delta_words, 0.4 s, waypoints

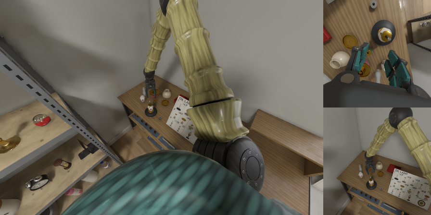R -95 677 732, -1 100 1, -99 -1 -16, 54. Base. Head -39 50. Camera 878, 0 76 65, 100 0 0

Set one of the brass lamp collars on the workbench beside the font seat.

R left 13 up 6 near 49 tipaway 0 B500500500 E500500
